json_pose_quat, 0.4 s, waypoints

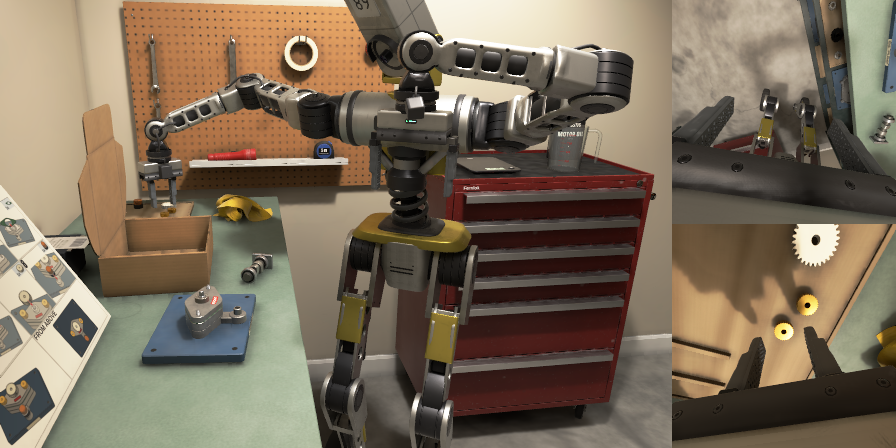R 53 -710 56, 0 0 -100, -89 45 0, 46. L 402 103 267, 0 0 -100, 0 -100 0, 110. Base. Camera 1230 305 472, -88 -36 -31, -38 93 1
{"right": {"position": [0.053, -0.710, 0.056], "rotation": [0.002, 0.523, -0.852, 0.000], "gripper": 0.046}, "left": {"position": [0.402, 0.103, 0.267], "rotation": [0.000, -1.000, -0.001, 0.000], "gripper": 0.110}, "base": [0.000, 0.000, 0.000]}

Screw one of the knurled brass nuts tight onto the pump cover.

{"right": {"position": [0.054, -0.709, 0.025], "gripper": 0.034}, "left": {"position": [0.401, 0.103, 0.267]}}
